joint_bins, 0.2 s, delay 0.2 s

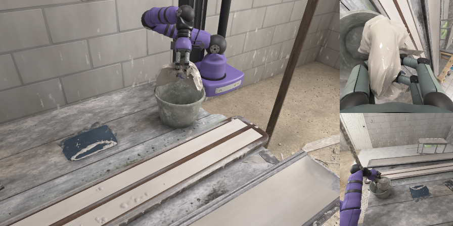R joints 137 76 125 131 101 -77 -140, 257 -370 241, 47 -36 -80, 64 -49 60, 0, tips 20 -9 132, 18 -9 116, -18 -19 107, -18 -12 131. Torso joints 456. Camera 1028 -958 752, -66 46 -59, 55 83 3

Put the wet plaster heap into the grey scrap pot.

125 131 113 130 124 129 129 0 128 128 128 128 128 128 128 128 128 128 128 128 128
